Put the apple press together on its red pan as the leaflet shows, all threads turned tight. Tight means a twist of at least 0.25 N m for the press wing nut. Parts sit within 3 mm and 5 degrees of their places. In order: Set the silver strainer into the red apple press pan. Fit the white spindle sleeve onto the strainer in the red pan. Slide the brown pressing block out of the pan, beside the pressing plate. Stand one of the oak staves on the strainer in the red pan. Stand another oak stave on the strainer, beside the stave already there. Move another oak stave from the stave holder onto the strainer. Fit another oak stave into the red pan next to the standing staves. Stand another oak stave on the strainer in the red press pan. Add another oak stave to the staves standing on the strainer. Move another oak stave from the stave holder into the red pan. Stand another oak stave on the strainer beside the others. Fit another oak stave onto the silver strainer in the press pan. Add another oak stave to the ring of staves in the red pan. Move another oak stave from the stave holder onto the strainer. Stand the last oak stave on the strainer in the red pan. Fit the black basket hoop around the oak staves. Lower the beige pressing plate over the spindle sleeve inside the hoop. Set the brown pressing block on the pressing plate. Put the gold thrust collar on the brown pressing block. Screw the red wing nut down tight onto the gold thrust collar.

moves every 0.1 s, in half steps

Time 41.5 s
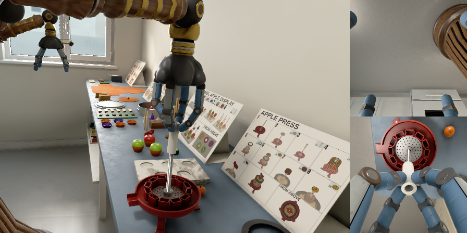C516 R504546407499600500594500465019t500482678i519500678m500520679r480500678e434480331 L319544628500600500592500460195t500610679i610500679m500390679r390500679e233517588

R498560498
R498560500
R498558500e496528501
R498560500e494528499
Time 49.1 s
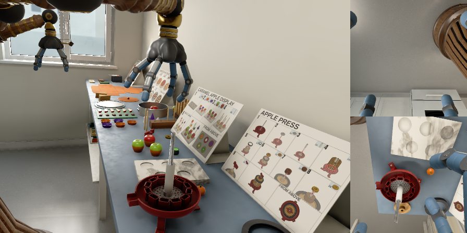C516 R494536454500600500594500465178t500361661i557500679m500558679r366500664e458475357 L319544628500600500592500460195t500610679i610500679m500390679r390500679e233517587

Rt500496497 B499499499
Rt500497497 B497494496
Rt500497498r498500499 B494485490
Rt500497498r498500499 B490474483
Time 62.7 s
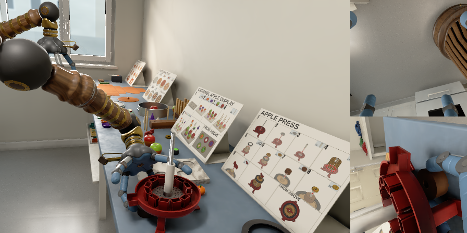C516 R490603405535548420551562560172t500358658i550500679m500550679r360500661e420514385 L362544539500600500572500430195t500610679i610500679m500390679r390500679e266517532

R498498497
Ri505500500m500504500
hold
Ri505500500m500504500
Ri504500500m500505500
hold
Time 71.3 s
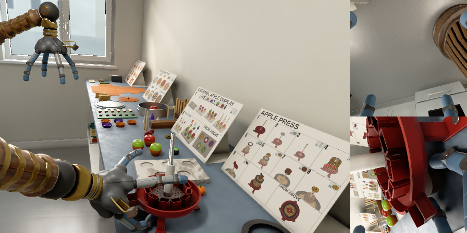C516 R490603406564550559426561528180t500358658i557500679m500557679r360500661e430503284 L361544539500600500572500430195t500610679i610500679m500390679r390500679e266517532

R520498518
R514496512
R506496506
R500498500
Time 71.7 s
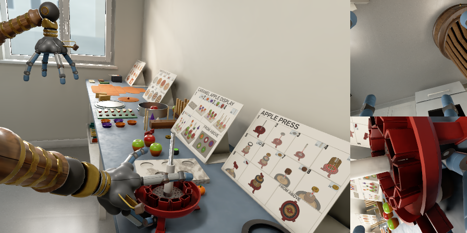C516 R493603409564550559426561528180t500358658i557500679m500557679r360500661e431503287 L362544539500600500572500430195t500610679i610500679m500390679r390500679e266517532

hold
hold
Ri495500500m500494500
hold
Ri495500500
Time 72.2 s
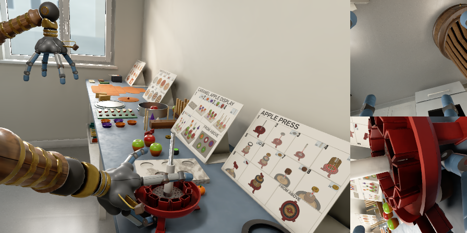C516 R493603409564550558426561528175t500358658i553500679m500553679r360500661e431503287 L362544539500600500572500430195t500610679i610500679m500390679r390500679e266517532

Ri495500500m500494500
Ri495500500
hold
Ri497500500
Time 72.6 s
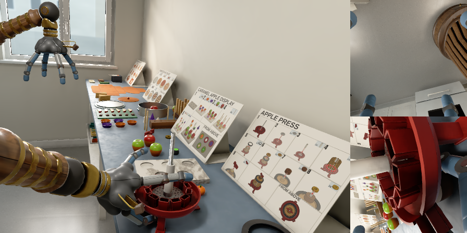C516 R493603409564550558426561528171t500358658i549500679m500549679r360500661e431503287 L361544539500600500572500430195t500610679i610500679m500390679r390500679e266517532

Ri497500500m501497499
Ri496501500m501496499
Ri495501499m502495498
Ri495502499
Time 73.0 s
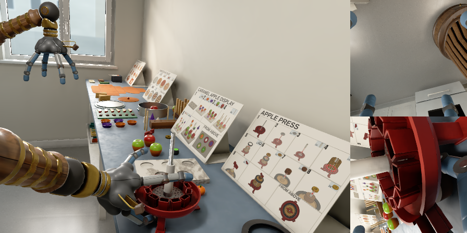C516 R493603409564550558426561528169t500358658i547499679m500547679r360500661e431503287 L362544539500600500572500430195t500610679i610500679m500390679r390500679e266517532

hold
Ri496503499
R496496493i497504499m503497500
R495496487
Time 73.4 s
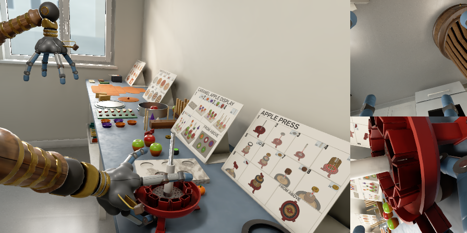C516 R492603408564550558426562528170t500358658i547500679m500547679r360500661e431503287 L362544539500600500572500430195t500610679i610500679m500390679r390500679e266517532

R493496476
R491496466501500502500e493490476
R488496456
R486498453
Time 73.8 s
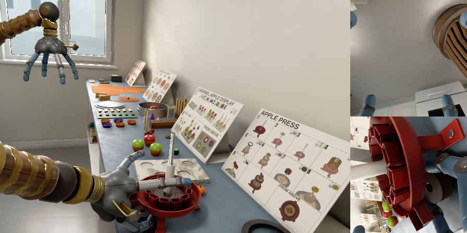C516 R491602401564550558426561528170t500358658i547500679m500548679r360500661e429502281 L362544539500600500572500430195t500610679i610500679m500390679r390500679e266517532

R484498449
R486498448
R486498448
R486498453
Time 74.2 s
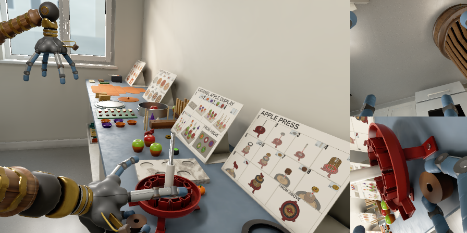C516 R488602391564550558426561528170t500358658i548500679m500548679r360500661e424501271 L361544539500600500572500430195t500610679i610500679m500390679r390500679e266517532

R488498460
R492498470
R495498484
hold
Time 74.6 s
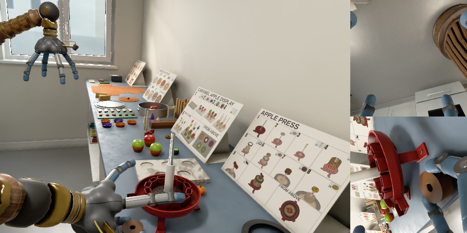C516 R486602385564550559426561528170t500358658i548500679m500548679r360500661e420501266 L361544539500600500572500430195t500610679i610500679m500390679r390500679e267517532

hold
hold
hold
R500490493
R506482487
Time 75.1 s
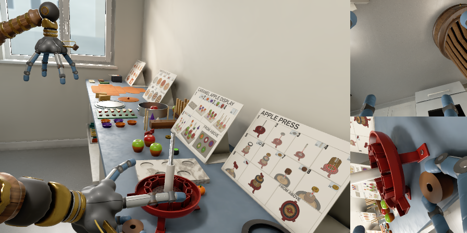C516 R487601384564550559426561528170t500358658i548500679m500548679r360500661e420500265 L362544539500600500572500430195t500610679i610500679m500390679r390500679e267517532

R519486473
R531496458
R539498449e485496479
R538498450
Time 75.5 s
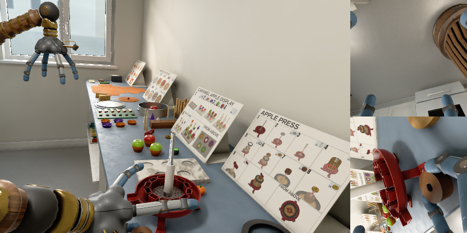C516 R494600376564550559426561528170t500358658i548500679m500548679r360500661e418498261 L362544539500600500572500430195t500610679i610500679m500390679r390500679e267517532

R537498448
R534500452
R524506465
R512514481
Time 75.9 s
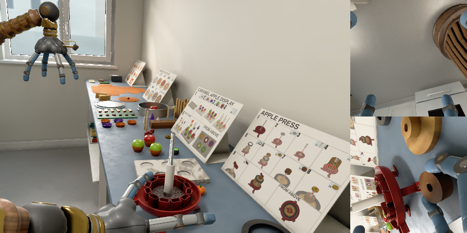C516 R501601367563550559426561528170t500358658i548500679m500548679r360500661e414500257 L361544539500600500572500430195t500610679i610500679m500390679r390500679e266517532

R505514492
R500508496
R497504499
hold
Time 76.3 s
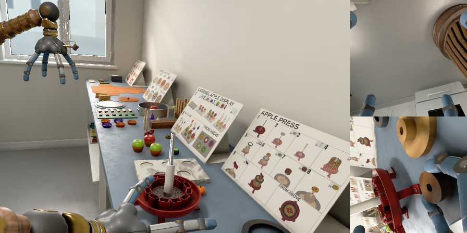C516 R501603367564550559426561528170t500358658i547500679m500547679r360500661e412503256 L361544539500600500572500430195t500610679i610500679m500390679r390500679e266517532

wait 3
Ri505500500m500505500
Ri504500500
Ri503500499
R498498497i504500500m500505500
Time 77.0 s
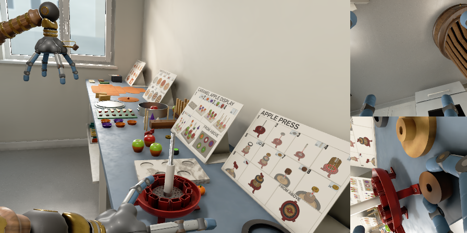C516 R501603367564550559426561528174t500358658i551500679m500552679r360500661e413503257 L362544539500600500572500430195t500610679i610500679m500390679r390500679e267517532

Ri505500500m500505500
Ri506500501
Ri505500500m500503500
Ri503500500
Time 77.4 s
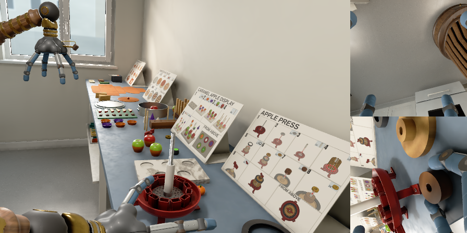C516 R501603367564550559426561528179t500358658i556500679m500556679r360500661e412503256 L361544539500600500572500430195t500610679i610500679m500390679r390500679e266517532

hold
hold
Rt500510508r506500505
Rr507500505
Rt500510508r507500505
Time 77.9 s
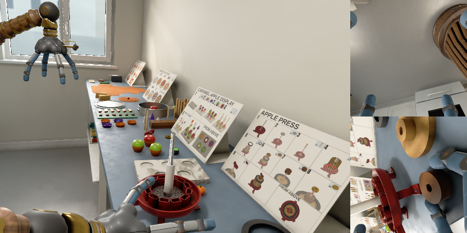C516 R501603367564550559426561528172t500365664i557500679m500557679r364500664e412503256 L361544539500600500572500430195t500610679i610500679m500390679r390500679e267517532

Rt500511507r507500505
Rt500511507r507500505
Rt500511506r507500504
Rt500515507r508500505
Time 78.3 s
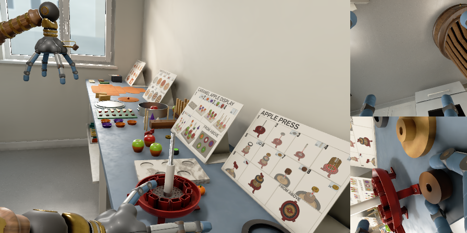C516 R501603367564550559426561528159t500378672i557500679m500557679r372500669e412503256 L362544539500600500572500430195t500610679i610500679m500390679r390500679e267517532

Rt500515506r508500504
Rt500515506
Rt500516505r506500504
Rt500516504r505500503
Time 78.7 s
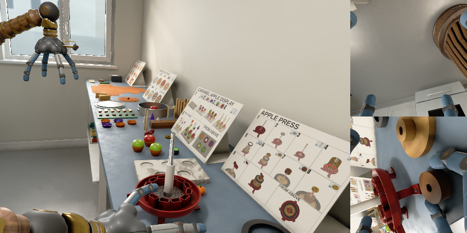C516 R501603367564550559426561528143t500394679i557500679m500557679r379500673e412503256 L362544539500600500572500430195t500610679i610500679m500390679r390500679e267517532

Rt500516503r505500503
R499496498t500516502r507500503
R499486498t500516502r507500503
R497472499t500516501
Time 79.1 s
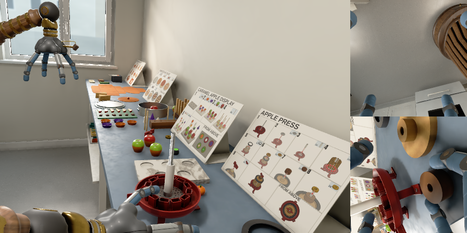C516 R501602367564550559426561528120t500417683i557500679m500557679r387500677e413502256 L362544539500600500572500430195t500610679i610500679m500390679r390500679e267517532

R497442499t500516500
R499412498t500516500
R497398502500502500500t500516499
R492400510499506503500t500516498
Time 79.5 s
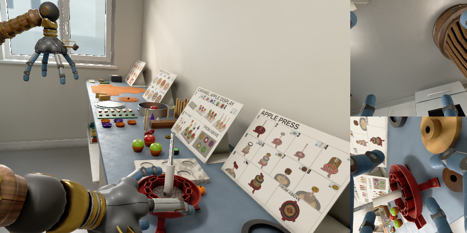C516 R501588366564550558426561529102t500435684i557500679m500557679r389500678e415485255 L362544539500600500572500430195t500610679i610500679m500390679r390500679e266517532

R481418530499514510500t500516497e545368552
R468440549497524518500t500515497e558370586
R462462557495530519500t500515496e557398601
R459480557495532519500t500514495e548436597
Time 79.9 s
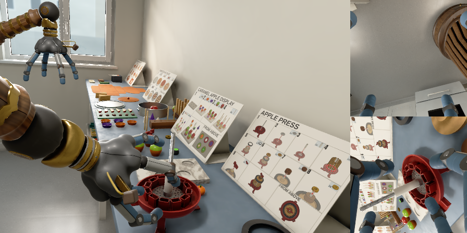C516 R495572375567558547425553540080t500457680i557500679m500557679r390500678e426459270 L362544539500600500572500430195t500610679i610500679m500390679r390500679e267517532

R461488556496532521500t500513496e540464588
R461490556496530521500t500511497e535484579
R461490556495530519500t500509497e532496569
R460492554494530522500t500509497e531494584
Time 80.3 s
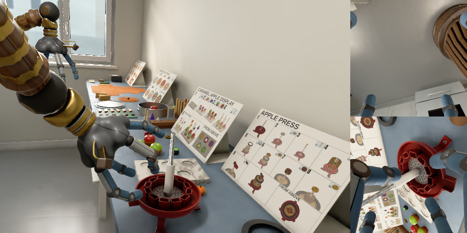C516 R487570387566569530429543556066t500472675i557500679m500557679r390500678e433455286 L362544539500600500572500430195t500610679i610500679m500390679r390500679e267517532

R461492556494530522500t500509497
R462490557496530521500t500508497
R460490558499532522500t500508497
R461490556501532521500t500508497
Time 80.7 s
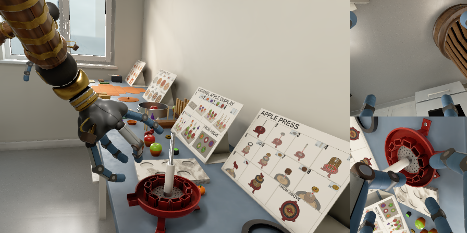C516 R479568399559580513438534571055t500482671i557500679m500557679r390500678e438452303 L362545540500600500572500430195t500610679i610500679m500390679r390500679e266517532

R461492556501530521500t500508497e514504575
R463492555503530521500t500508497e511506570
R462490557505530520500t500508496e510510564
R461490556505530520500t500508496
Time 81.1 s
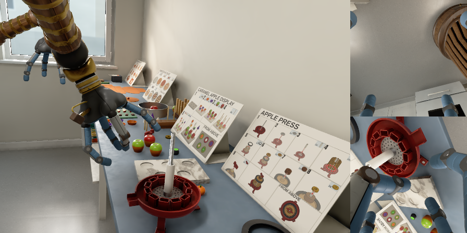C516 R471567409549587504450525583046t500491668i557500679m500557679r390500678e441454318 L362544539500600500572500430195t500610679i610500679m500390679r390500679e267517532

R462490553505530520500t500508496
R463490552507530519500t500508496
R463490552507530519500t500508496e503520549
R463490552507530519500t500508495e502520547
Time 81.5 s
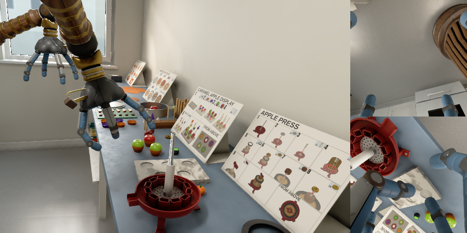C516 R462565423534594498470513594035t500502662i557500679m500557679r390500678e442458328 L362544539500600500572500430195t500610679i610500679m500390679r390500679e266517532

R463490552508530518500t500508495e502524543
R463490552510530517500t500509491e501524541
R463492552510530517500t500509489e500524539
R462492550510528517500t500509492e500524535
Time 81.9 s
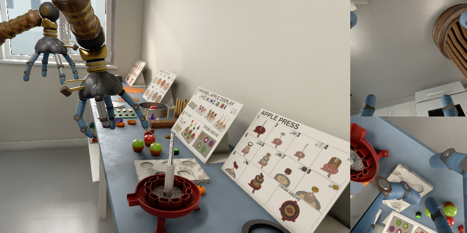C516 R454564435520598498492504600024t500513653i557500679m500557679r390500678e442463337 L361544539500600500572500430195t500610679i610500679m500390679r390500679e267517532

R462490550511528519500t500508492e499524531
R462492550513530518500t500508492
R462492550512530516500t500508492
R464492549512530516500t500507491
